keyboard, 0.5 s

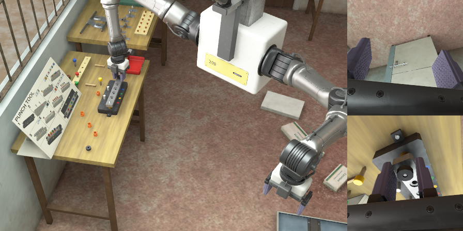R -241 1355 1664, 0 100 -1, 91 0 -41, 31. L 332 991 694, 0 100 0, 78 0 -62, 94. Base. Camera 1428, 2 70 72, 100 -2 0

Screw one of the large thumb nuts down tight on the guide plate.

R> x31
